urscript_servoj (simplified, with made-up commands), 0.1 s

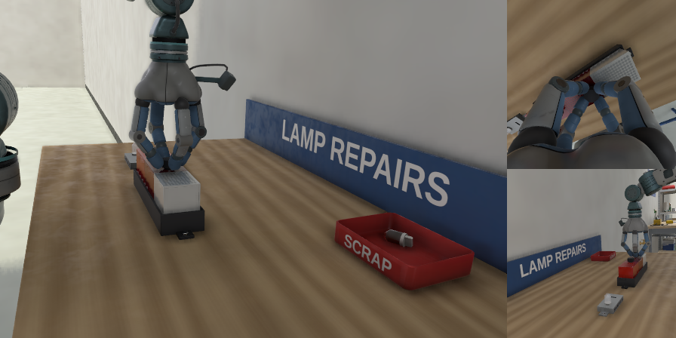R joints 42 -41 -6 122 -1 64 166, 466 -111 950, 0 0 -100, -97 -25 0, 21, tips 0 -19 157, 19 0 157, 0 20 157, -20 0 157. Torso joints 527. Base. Camera 340 -815 1130, 36 90 -27, 93 -36 5
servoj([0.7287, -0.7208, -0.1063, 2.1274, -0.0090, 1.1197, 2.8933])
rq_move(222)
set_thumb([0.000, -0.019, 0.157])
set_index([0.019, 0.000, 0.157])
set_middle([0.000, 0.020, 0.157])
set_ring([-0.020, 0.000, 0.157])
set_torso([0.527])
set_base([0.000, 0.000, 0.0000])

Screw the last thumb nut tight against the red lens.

servoj([0.7307, -0.7209, -0.1070, 2.1288, -0.0096, 1.1192, 2.8890])
rq_move(246)
set_thumb([0.000, -0.009, 0.153])
set_index([0.004, 0.000, 0.150])
set_middle([0.000, 0.005, 0.150])
set_ring([-0.006, 0.000, 0.150])
set_base([0.000, 0.000, -0.0003])
